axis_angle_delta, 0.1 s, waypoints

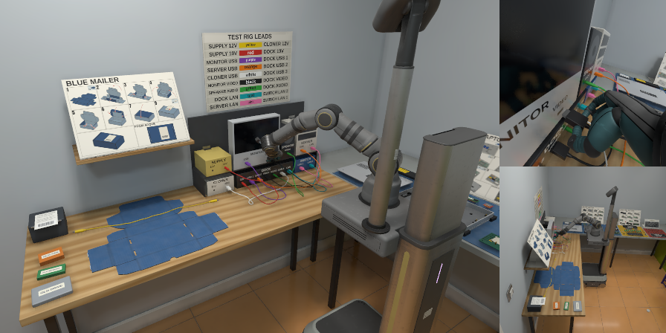R 620 120 121, 54 2 -84, 5 -100 0, 9, tips 16 24 91, 15 53 92, 6 38 52. Base. Camera -639 969 753, 80 -45 -40, -50 -87 -1

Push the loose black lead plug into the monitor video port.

position: 1.0 0.0 0.1; rotation: 0.30 0.75 0.59 1.0; gripper: 0.0; thumb: 0.0 1.1 -0.5; index: 0.2 -1.1 -0.6; middle: 0.0 0.0 0.1
base: 0.0 0.0 0.0
